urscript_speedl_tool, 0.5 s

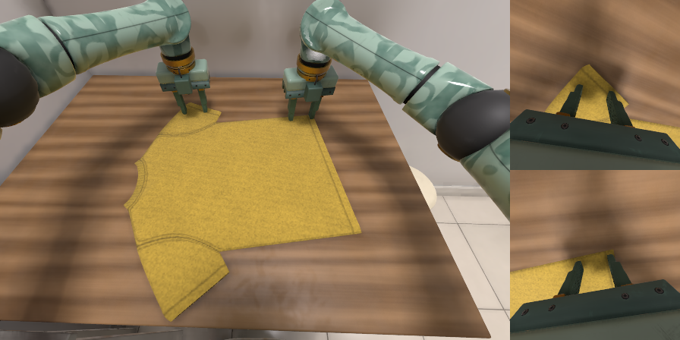R 122 374 446, 1 100 5, 99 -1 12, 45. L -164 375 474, 0 100 5, 99 -1 12, 45. Base. Head 0 54. Camera 424, 0 81 58, 100 0 0

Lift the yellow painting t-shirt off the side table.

speedl(in_tool([0.001, 0.000, 0.006, 0.00, 0.00, 0.00]), a=5) # right
rq_move(150) # right
speedl(in_tool([0.001, 0.000, 0.006, 0.00, 0.00, 0.00]), a=5) # left
rq_move(151) # left
set_base([0.000, 0.000, 0.000])
set_head([0.00, 0.00])
